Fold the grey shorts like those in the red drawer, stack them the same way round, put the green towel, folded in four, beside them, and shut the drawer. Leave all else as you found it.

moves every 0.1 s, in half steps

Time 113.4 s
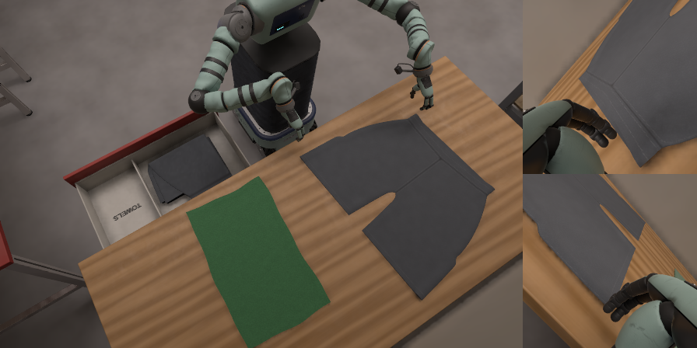C565 R524795425500600500553500415046t513510604i518569605m504568605e438769444 L638790453499600501448499585046t512490604i518431605m504431605e634769543

R535498436 L508522466
R535504439 L508520474
R531508443 L507516482
R525508455 L506512489
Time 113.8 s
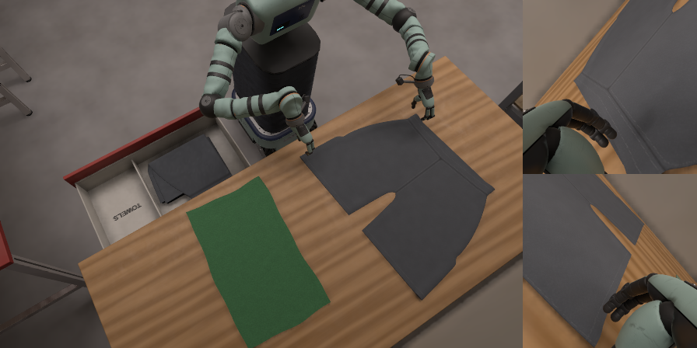C565 R531796411500600501553501415046t513510604i518569605m504568605e448772442 L640795446500600500448500585046t512490604i518431605m504431605e630771538

R520508466 L504508496
R511504477 L501502499
hold
hold
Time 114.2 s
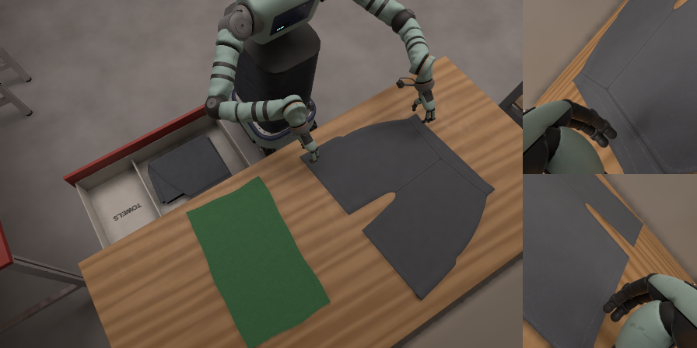C565 R534797405500600500553500415046t513510604i518569605m504568605e451773441 L641797445500600500448500585046t512490604i518431605m504431605e630771537

hold
hold
hold
L499494504
hold
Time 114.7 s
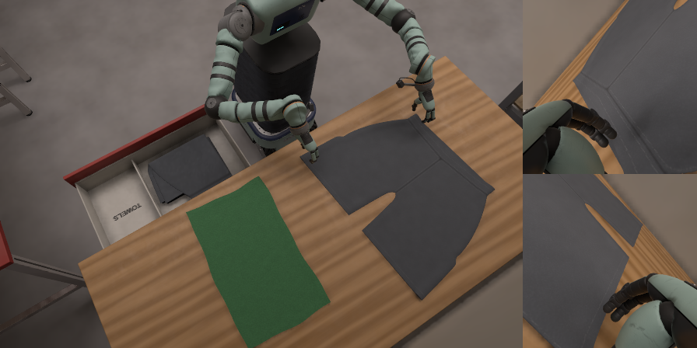C565 R534797405500600500553500415046t513510604i518569605m504568605e451773441 L641797445500600500448500585046t512490604i518431605m504431605e630771538

hold
hold
R500504503 L499504504499500499500
R501510504499500499500 L499510504
